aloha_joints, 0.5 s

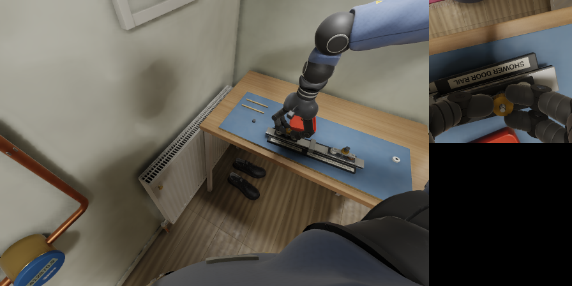R joints -38 116 28 133 -67 6 122, 527 -424 67, 0 0 -100, 89 46 0, 11, tips 0 -18 158, 15 14 159, -15 15 159. Torso joints 536. Base. Camera 140 -15 606, 60 -17 -78, -26 -96 1
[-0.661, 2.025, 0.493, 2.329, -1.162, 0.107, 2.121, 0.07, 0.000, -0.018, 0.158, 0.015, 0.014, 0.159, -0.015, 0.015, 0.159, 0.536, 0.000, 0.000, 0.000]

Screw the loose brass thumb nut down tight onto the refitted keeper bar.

[-0.678, 2.018, 0.516, 2.329, -1.173, 0.104, 2.914, 0.07, 0.000, -0.019, 0.158, 0.015, 0.015, 0.159, -0.015, 0.016, 0.159, 0.536, 0.000, 0.000, 0.000]
